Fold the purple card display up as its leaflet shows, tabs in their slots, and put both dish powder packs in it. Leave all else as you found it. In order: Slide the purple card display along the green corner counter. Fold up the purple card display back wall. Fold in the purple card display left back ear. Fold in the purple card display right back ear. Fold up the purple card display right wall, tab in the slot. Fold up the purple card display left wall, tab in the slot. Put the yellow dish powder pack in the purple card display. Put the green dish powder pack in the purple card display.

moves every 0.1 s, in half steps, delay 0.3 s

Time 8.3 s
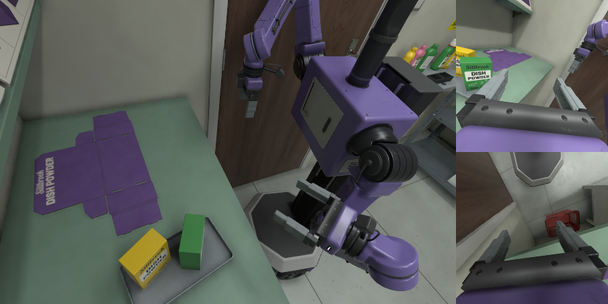C547 R531632419500600500517500401094e570543485 L546616318422507563562492578094e601680332

hold
R500494500 L500494500
R500482500e500482500 L500482500e500482500
R500464500e500464500 L500464500e500464500
R500448500e500450500 L500448500e498450500
R502438500e504448501 L502438500e492446492
R500442500e504450501 L500442500e495448495
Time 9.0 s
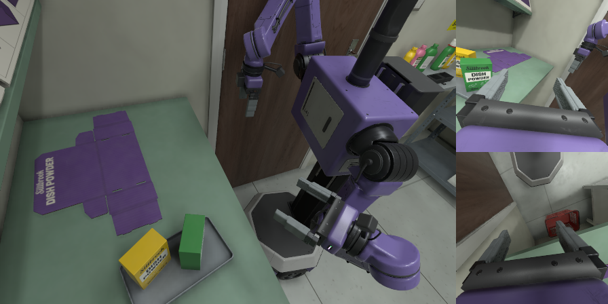C547 R531630419500600500517500401094e570543486 L546614318422507563562492578094e601679331

R500446500e502450500 L500446500e497450495
R500452500e500452500 L500452500e500452500
R500452500e500452500 L500452500e502452502
R500462500e494452499 L500462500e510454510
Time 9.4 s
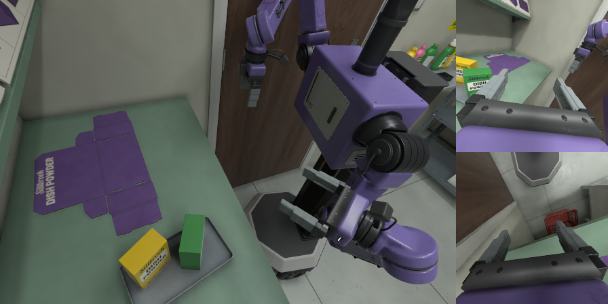C547 R531620419500600500517500401094e571533486 L546604318422507563562492578094e600670330

R500478500e495464497 L500478500e512468513
L500492500
hold
hold
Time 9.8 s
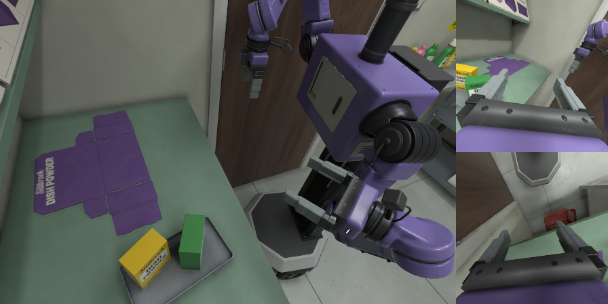C547 R531612419500600500517500401094e570525486 L546596318422507563562492578094e600661330

hold
hold
R498502479498508498500e481504492 L504492470513488497500
R493504456495518495500e461508483 L508486434528476494500
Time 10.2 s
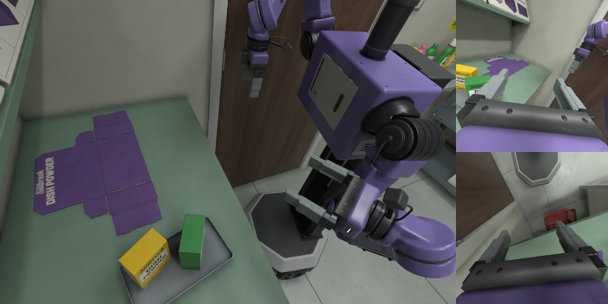C547 R531612419500600500517500401094e570522485 L546595318422507563562492578094e601659332

R476514433492530492500e433520471 L514476390551462493500
R453522424488540489500e425522459 L521470365569454493500
R429532429487546487500e425526451 L531464359584454498500
R417536441485548484500e430528448 L539460369593458504500
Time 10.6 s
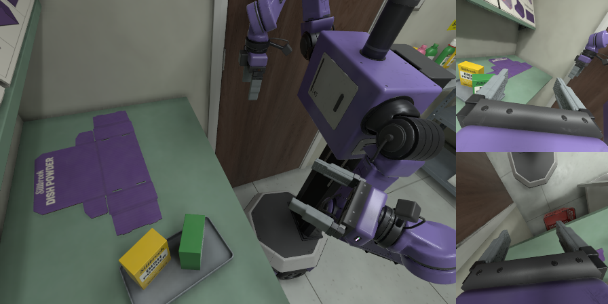C547 R530612415502600498511498401094e567523484 L548594311417503556555482582094e599659331

R408540453487548485500e432536454 L548462386597468513500
R406540461487548483500 L553466399600476520500
R403542466489548483500 L557472410600484530500
R401540468490546481500 L557478418599490536500
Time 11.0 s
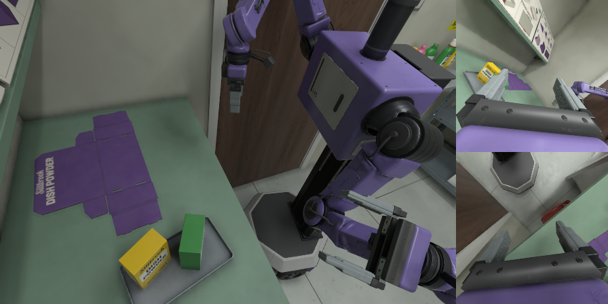C547 R518617402509599490482491402094e554527475 L553587287406481527533441573094e587655330

R400542470492544482500 L558488431597498544500
R402542472492544482500 L558496441594504549500
R403544475492546480500 L554504450590510557500
R403544475493546478500 L550510458585514562500
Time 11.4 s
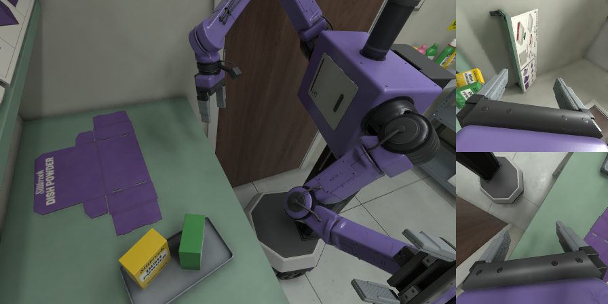C547 R501625396516597480454490412094e542536467 L564583271410456499542414530094e570646331

R407546477495546476500 L544520469580520567500
R413548479495546474500 L538528476577524570500
R434544483497540477500 L530538484572526571500
R457538489496532481500 L522542493570528575500
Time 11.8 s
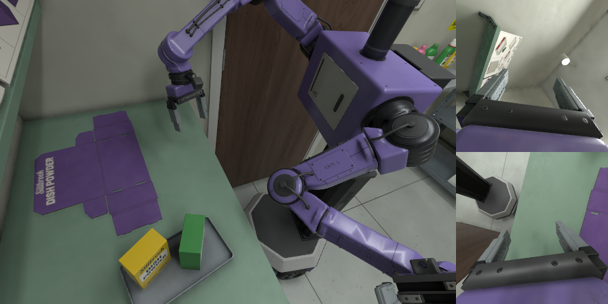C547 R484632391523593471430495428094e531548460 L574584262429435474570431482094e554630334

R479524495498520489500 L510548502565528578500
L500552510561530579500
L486556519558530580500
L474560527558532580500
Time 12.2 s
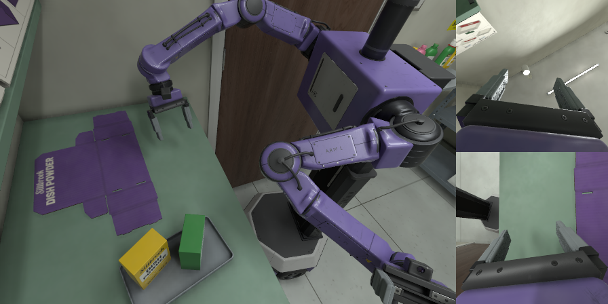C547 R473640388528589464416505446094e524564453 L579591259456425451584484449094e543609338

L459562536558532580500
L449562548556532580500
L436562560558530580500
L425560570561530579500
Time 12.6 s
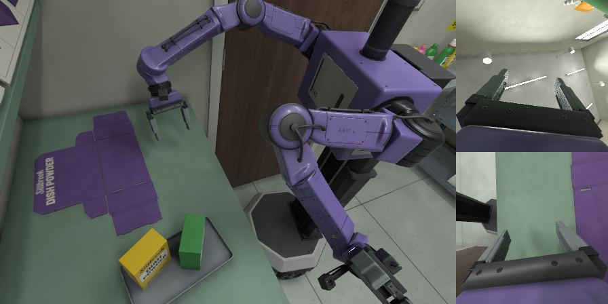C547 R473641388528588463415506448094e524566452 L576602263481432429566545439094e540584341

L415558582563528577500
L408556592564528573500
L402552603565528569500
L398548609566526564500
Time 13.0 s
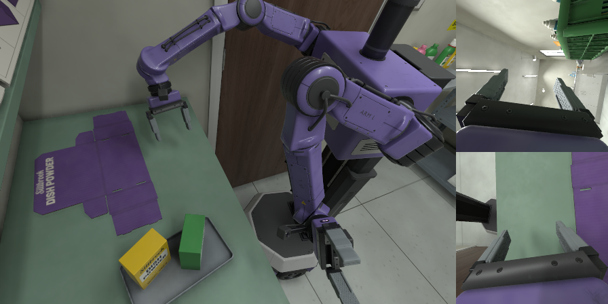C547 R472641388528588463415505448094e524566452 L564613274495457410521588457094e546560342

L398542613567524560500
L397540615570522556500
L395538616570520552500
L394536618571518548500
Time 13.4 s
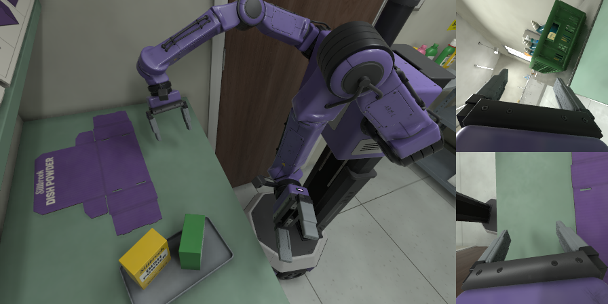C547 R472641388528588463415505448094e524566452 L546622293490493401475597496094e556544336

L390536617572516544500
L388538617573514541500
L385542614572510536500
L385546612570510534500
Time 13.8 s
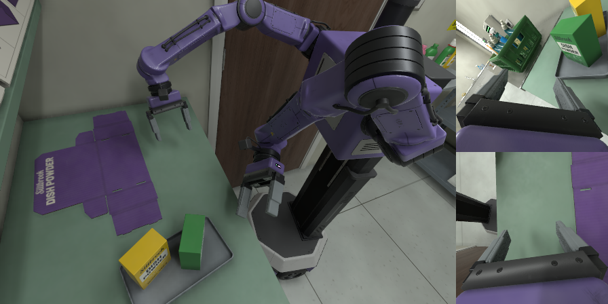C547 R473641388528588463415505448094e524566452 L527628315475530408447576539094e560541325

L387550613566510527500
L395550616561512522500
L408548619554514516500
L423544616546516512500
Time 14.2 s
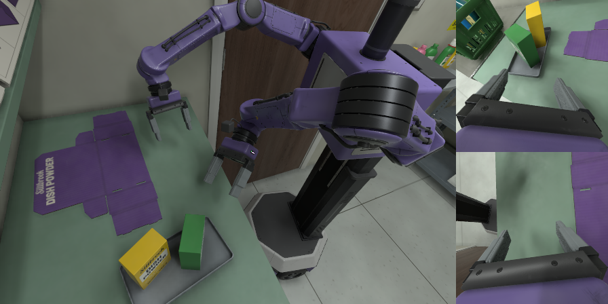C547 R472641388528589463414505448094e524566452 L507635336459558430437538568094e558550314

L445534594535516510500
L463526566523512505500
L483518533
L495512513506504499500
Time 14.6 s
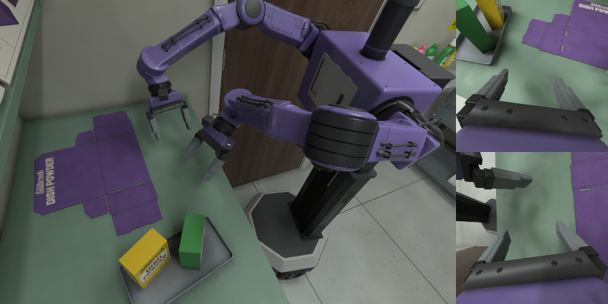C547 R472641388528589463415505448094e524566452 L490642357448572454440508580094e551564313

hold
hold
hold
hold
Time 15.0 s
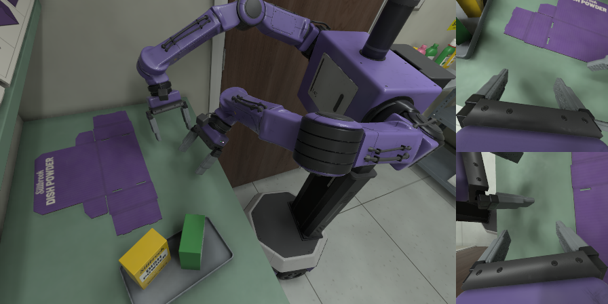C547 R472641388528588463415505448094e524566452 L487644363445574462443500582094e549569314

hold
L500502498
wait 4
Re504494493
Re509486477
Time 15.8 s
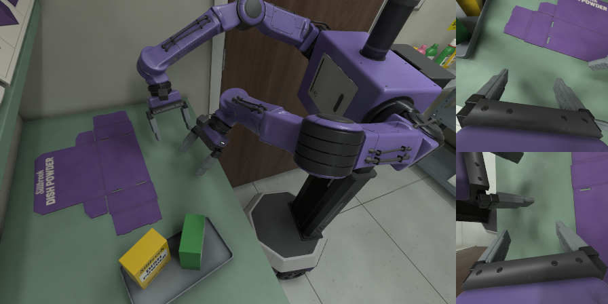C547 R472641388528588463415505448094e524566452 L487645363445575463444500583094e549569314

Re516480467
Re517482461 L502500500
Re516484463
hold
hold
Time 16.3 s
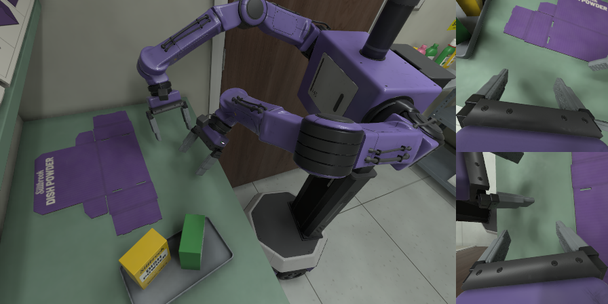C547 R473641388528588463415505448094e525564449 L487645363445575462444500583094e549569314

hold
hold
B504500506
B513500521
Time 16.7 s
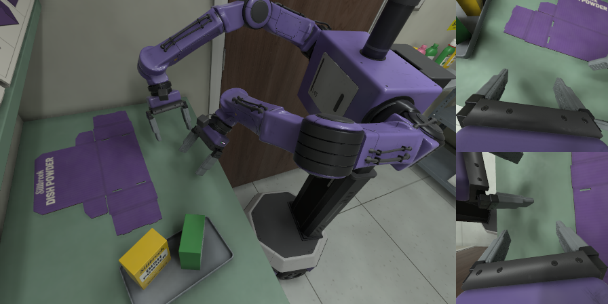C547 R472641388528588463414505448094e527562444 L487645363445575463444500583094e549569314

R499500496 L498502498 B524501540
L494504492 B532502552
B533502553
B527501542
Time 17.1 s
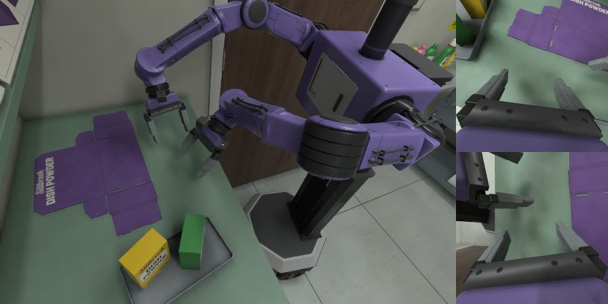C547 R471640383529588463416505445094e524562442 L486644358446574460441500581094e549569312

B516500524
B510500509
R506494511 L508494512 B518500504
B533500507
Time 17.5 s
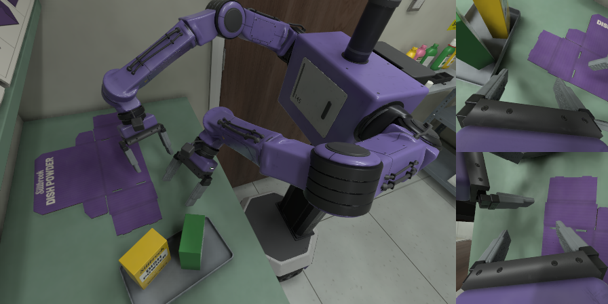C547 R462642357535588469425506434094e508562424 L481646335453575454430500572094e551569299

L489508495 B545500510
B547501511
B541501510
B527500506
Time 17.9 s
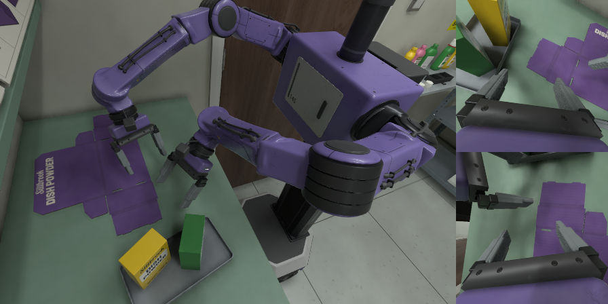C547 R456640353534589468426504433094e499562419 L475644332452574452429500570094e545569295

B511500498
B505500486
B508500470
R504496506 L502496505 B514499453
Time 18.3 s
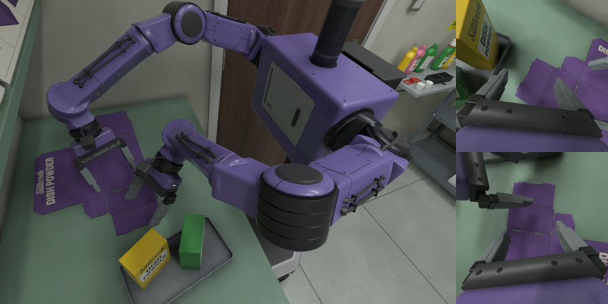C547 R440642342536588470428506431094e483562411 L460646321455575452427500569094e533569288

R485510500499502497500 B519499440
R480514501 B522499433
L493504502 B522499432
B521499435
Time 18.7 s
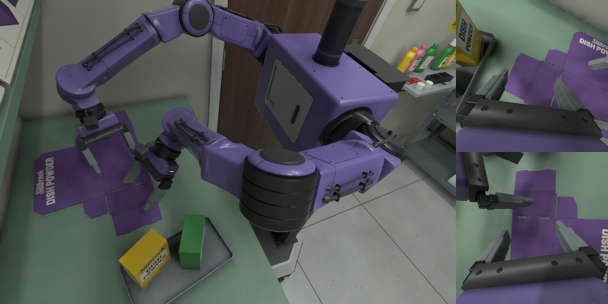C547 R436640357531589466421505439094e482562417 L453644334449574456435499576094e522569291

B518499444
B513499458
B507500475
R499500494
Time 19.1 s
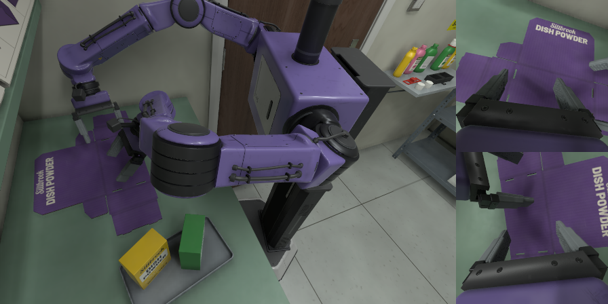C547 R421641383525588460411505455094e479562434 L434645357442574467450500587094e494569302

R505496492 L504498494
R506496494
hold
hold
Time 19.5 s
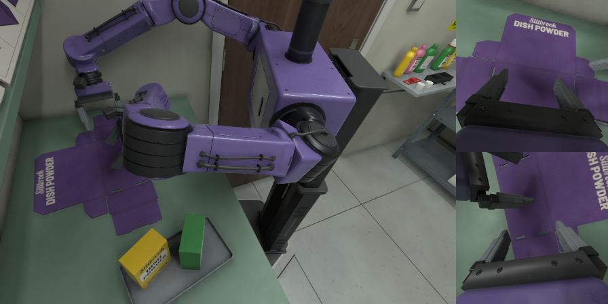C547 R417641393523588458408505461094e480562441 L429645366440575470456500590094e483569309

hold
hold
hold
E500501
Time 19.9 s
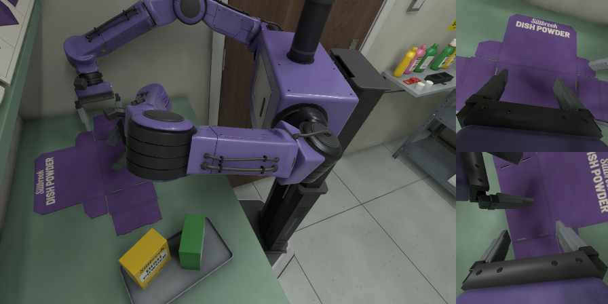C547 R418641392523588459408505461094e480562441 L429645365440575470456500590094e484569308

E500514
E501534
E502550
E502547
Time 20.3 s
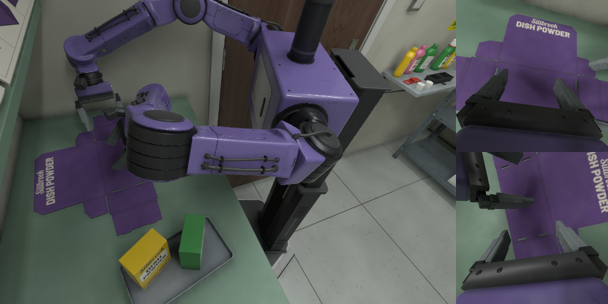C547 R418641392522588459408505461094e480562441 L429645365440574470455500590094e484569308

hold
hold
hold
hold
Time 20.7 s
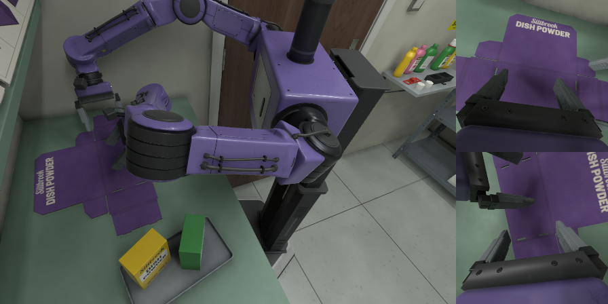C547 R418641392523588459408505461094e480562441 L429645365440575470455500590094e484569308

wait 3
L488516503
L478534504
L471546506
L474544504
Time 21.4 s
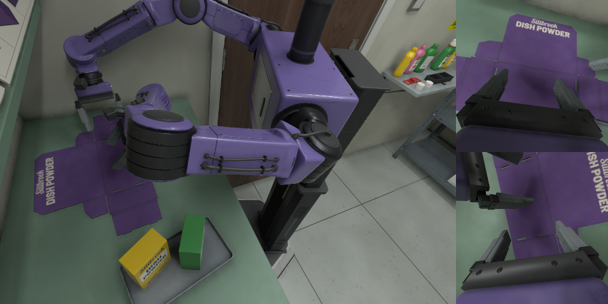C547 R418641392523588459408505461094e480562441 L429645365440575470455500590094e484569308

L484538503
L496530504
L513518507
L529508515
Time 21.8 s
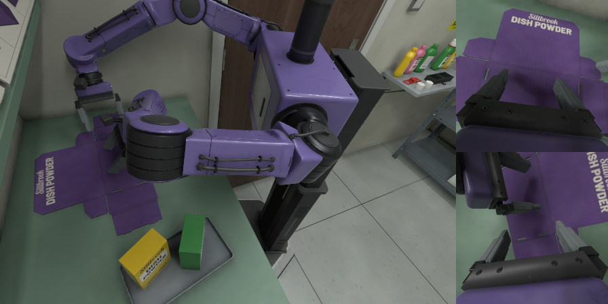C547 R418641392523588459408505461094e480562441 L425652366440575470455500589094e482574311

L546508522
L556508527
L564508530500502498500
L569508532
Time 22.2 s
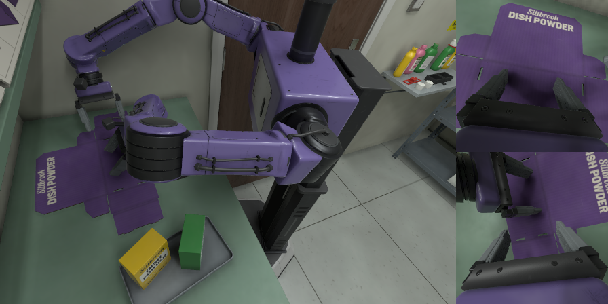C547 R418641392522588459408505461094e480562441 L426655367440574470456500590094e481576312

L573508535502504498500
R500500496 L579508537
R506500478496500498500 L579508537
R512498455492500497500 L577508537502502496500
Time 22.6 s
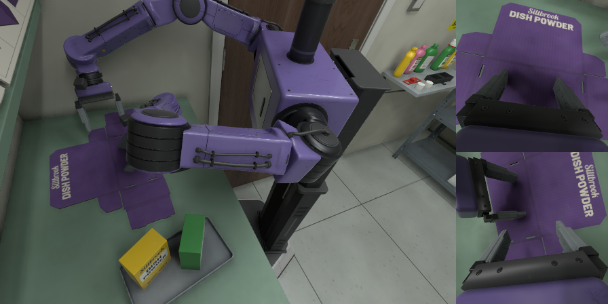C547 R418641392523588459408505461094e480562441 L436655372439573470456500590094e481574316

R518498429488500495500 L575508535
R522496412486500495500 L575508535502502496500
R522498406486498495500 L571508532502502496500
R522496414486498495500 L566508530
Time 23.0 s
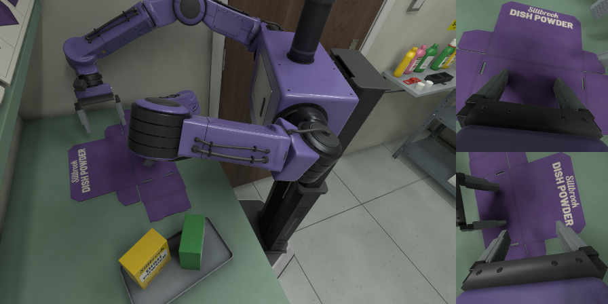C547 R419641388523587457408505461094e480563440 L449655378438573471458500591094e480573321

R516498435 L558508525500502498500
R510498457492500497500 L548508520500502498500
R506498478 L531508515
L513508507
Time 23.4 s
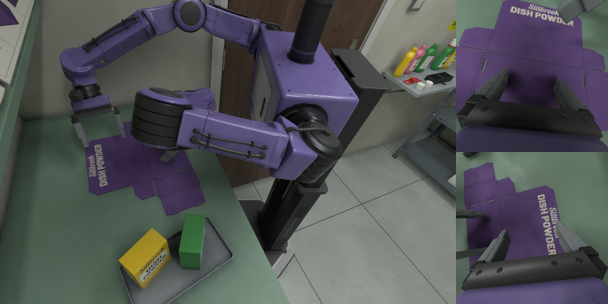C547 R423640372527583451409505460094e479566434 L461655384438574473459500591094e480572328

hold
hold
hold
hold
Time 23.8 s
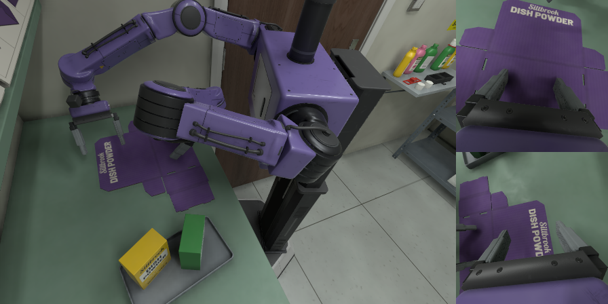C547 R425640367528581448409505459094e479567432 L467655387438573473460500592094e480572332

hold
R498500502
hold
R498502502
R498502502
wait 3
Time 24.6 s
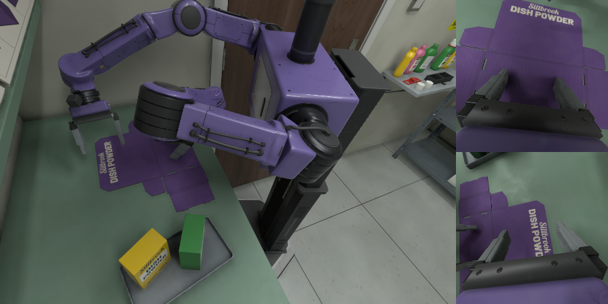C547 R425640367528581448409505459094e479567432 L467655387438574473460500592094e480572332

R498526500498500498500 L502510500
R496550502496500498500 L502512500
R496568502
R496564502
R498556502498500500500
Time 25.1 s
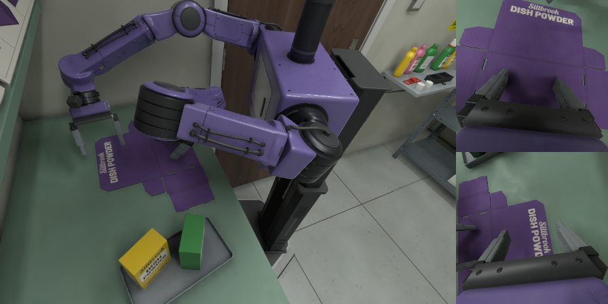C547 R425642367528580448409505459094e479568432 L467655387438574473460500592094e480572332

R500544502
R506528505
R511512507
R515502507
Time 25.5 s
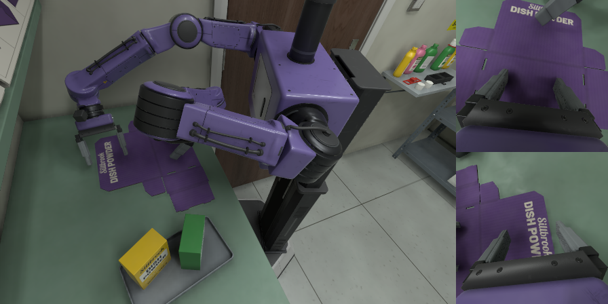C547 R424653367529579446409505459094e477577432 L467655387438573473460500592094e480572332

R515500509
R511492507
R508482505
R506468503 L498512498
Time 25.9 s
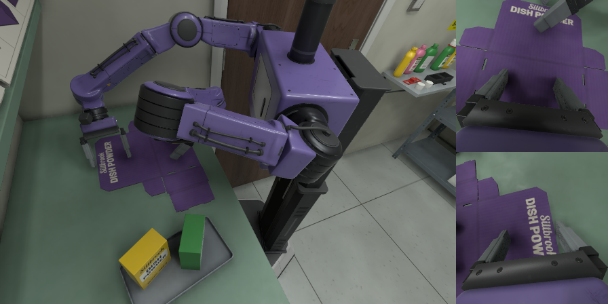C547 R426655368528579446409505459094e477576433 L467655387438573473460500592094e480572332

R508452505
R513436507
R521422510
R529416513
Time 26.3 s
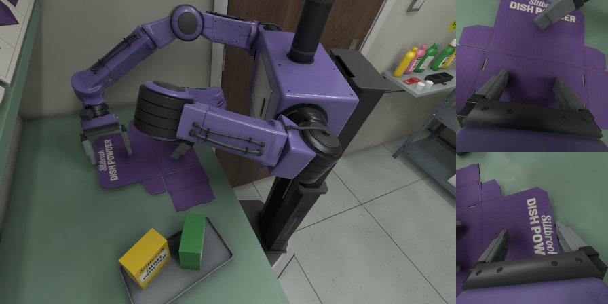C547 R427652368528579446409504460094e478572434 L467655387438574473460500592094e480572332

R537418515
R539430517
R531448515
R498476500
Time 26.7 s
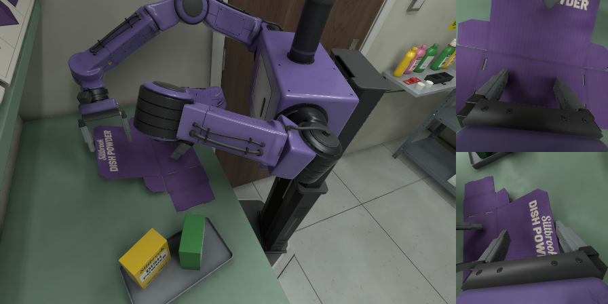C547 R430638370527579446409504460094e481561437 L467655387438574473460500592094e480572332

R461508483
R438550472
R440586473
R461610483
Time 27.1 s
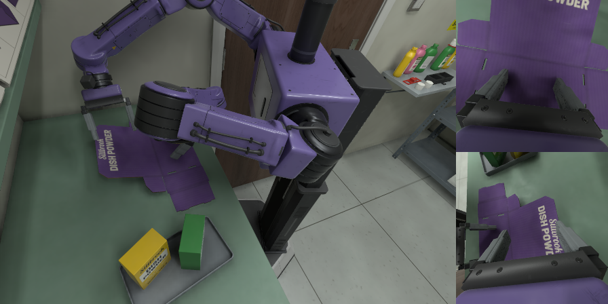C547 R433630371528579446409504459094e485552440 L467655387438574473460500592094e480573332

R483610492
R494578499
R498538502
R498510500
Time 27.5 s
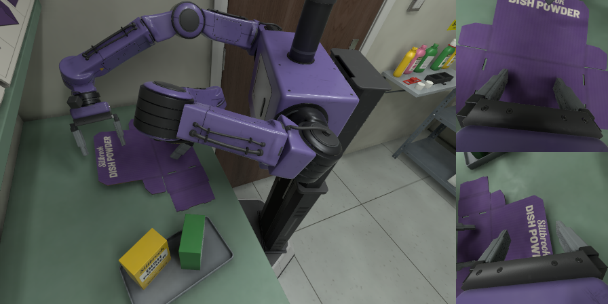C547 R424644367529579446409506459094e479570433 L467655387438574473460500592094e480572332

hold
hold
hold
hold
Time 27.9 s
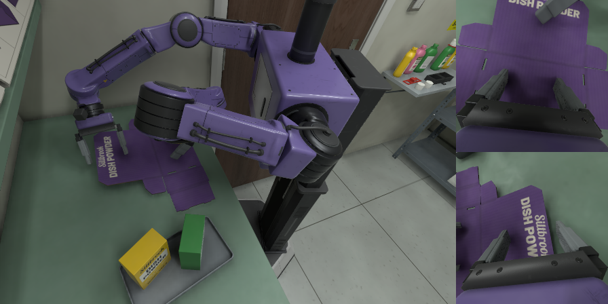C547 R424651367529579446409505459094e477576432 L467655387438574473460500592094e480573332

R496502500
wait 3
R512502505
R523498512
R529474515
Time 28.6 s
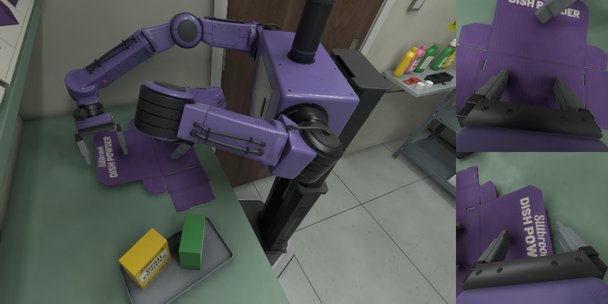C547 R424651367529579446409505459094e477576432 L467655387438574473460500592094e480573332

R525446514
R527422512
R537412517
R546410522
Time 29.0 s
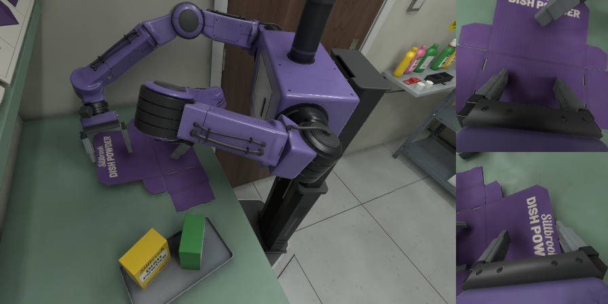C547 R428649369528579446409504459094e478570434 L467655387438574473460500592094e480573332

R556412527
R566420530502498498500
R571430532504498498492e562412530
R577444535504498500500e566418528
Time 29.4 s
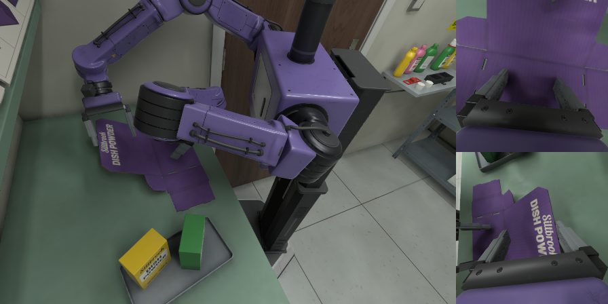C547 R434633371527579446409504460094e483555439 L467655387438574473460500592094e480573332

R575456535504498502471
R566470530504498504500
R550482524504500504468
R529488515502500504500
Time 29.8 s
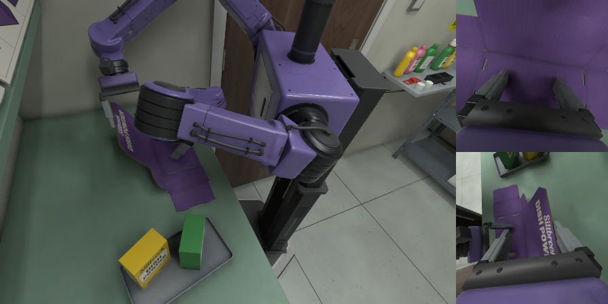C547 R447620377527580447409504460072e493539445 L467655387438574473460500592094e480573332

R513494507500498502472
R502498502498498502500
R498498500
hold
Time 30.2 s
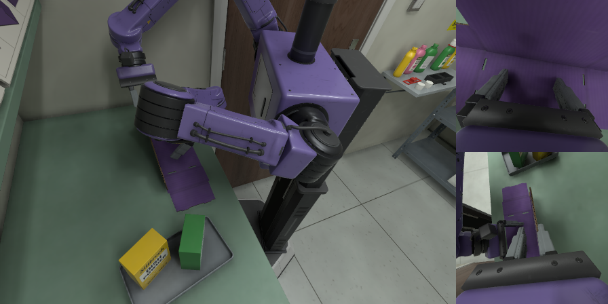C547 R456617381524582448409501459011e503530449 L467655387438574473460500592094e480573332

R498498500500500500500
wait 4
R487498491500504500500 L487490487500504498500
R474498482500508500500 L474470478500508498500
R460500472500512500500 L461460466502512500500
R455502466498514502500 L457462460502514500500
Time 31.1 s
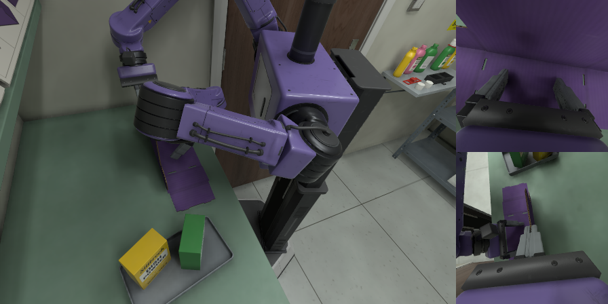C547 R456617381523582448409500459002e504530449 L467655387438574473460500592094e480572332

R449502461498518502500 L454474454500516500500
R445500459498520504500 L448484451500518500500
R443502459498520502500 L446492451500518500500
R442502457498520502500 L444496449500518500500
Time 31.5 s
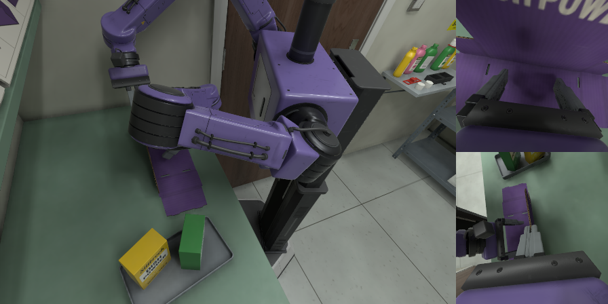C547 R450617377521582447407501464002e501532446 L461649382437574478466500594094e481568322

R442502457498520502500 L444500449500520500500
R444500457498520504500 L446500451500520500500
R447500461500518504500 L450500453500518502500
R451500464500518502500 L454500458500516502500
